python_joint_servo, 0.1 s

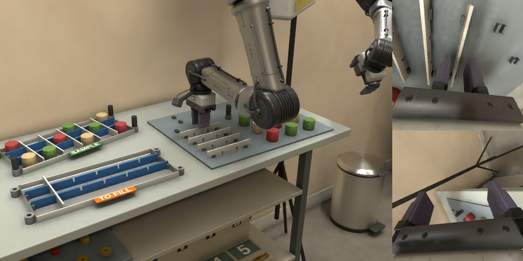R joints -62 34 -77 108 -75 -114 57, -250 -231 159, 37 -62 -69, -49 50 -71, 94. L joints -25 10 -29 124 -4 -98 88, 188 118 51, 0 0 -100, 85 -52 0, 25. Torso joints 561. Base. Camera -386 1356 644, 39 -82 -42, -90 -43 0
right.servo_j([-1.077, 0.598, -1.343, 1.882, -1.307, -1.996, 0.995])
right.gripper.move(0.094)
left.servo_j([-0.441, 0.169, -0.508, 2.171, -0.075, -1.708, 1.541])
left.gripper.move(0.025)
torso.move(0.561)
base.move(0.000, 0.000, 0.000)

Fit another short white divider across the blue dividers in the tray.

right.servo_j([-1.077, 0.598, -1.343, 1.882, -1.308, -1.997, 0.996])
left.servo_j([-0.442, 0.170, -0.502, 2.114, -0.071, -1.649, 1.541])
left.gripper.move(0.016)
